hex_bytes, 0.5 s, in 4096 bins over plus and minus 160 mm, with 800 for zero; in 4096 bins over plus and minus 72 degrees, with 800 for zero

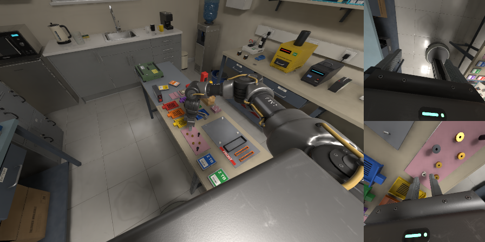R 58 651 492, 0 100 -1, -13 -1 -99, 26. L -549 264 155, 0 100 0, 92 0 39, 110. Base. Camera 702, 0 77 64, 100 0 0

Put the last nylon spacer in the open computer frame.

8057FE84F80C7FF753C39800800800800800800000800800800
